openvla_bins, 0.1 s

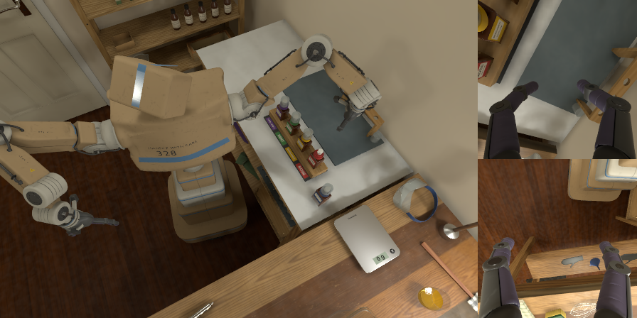R -511 246 954, 1 43 90, 97 -23 10, 126, tips 0 -74 146, 0 74 147. L 441 -164 1143, 2 23 97, 48 -85 19, 58, tips 0 38 146, 0 -37 147. Base. Camera 1145, -1 -43 -90

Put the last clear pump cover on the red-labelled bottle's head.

128 128 128 128 128 128 255 128 128 128 128 128 128 137 125 132 134 134 162 118 128 128 128 128 128 128 128 128 128
